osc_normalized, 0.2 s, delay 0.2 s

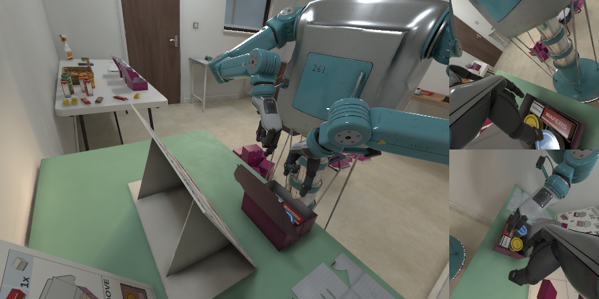R 376 -19 182, -9 -17 -98, 45 87 -19, 32, tips 15 14 125, 15 79 125, 6 43 74. L 380 105 135, 13 4 -99, 52 85 10, 52, tips 15 -1 124, 15 -93 125, 6 -43 74. Base. Camera 827 281 465, -61 -61 -51, -75 65 10

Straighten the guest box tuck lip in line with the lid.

[0.000, 0.000, 0.000, 0.000, 0.000, 0.000, 0.33, 0.000, 0.000, 0.000, 0.000, 0.000, 0.000, 0.000, 0.000, 0.000, 0.000, 0.000, 0.000, 0.000, 0.000, 0.000, -0.10, 0.000, 0.000, 0.000, 0.000, 0.000, 0.000, 0.000, 0.000, 0.000, -0.019, 0.053, -0.043]
